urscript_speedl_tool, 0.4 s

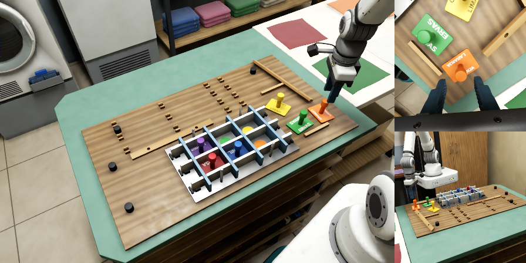R 370 615 648, 0 100 1, 11 -1 99, 42. Base. Camera 719, -4 77 64, 100 5 0

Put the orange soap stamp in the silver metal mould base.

speedl(in_tool([0.000, 0.001, 0.019, 0.00, 0.00, 0.00]), a=5)
rq_move(157)
set_base([0.000, 0.000, 0.000])
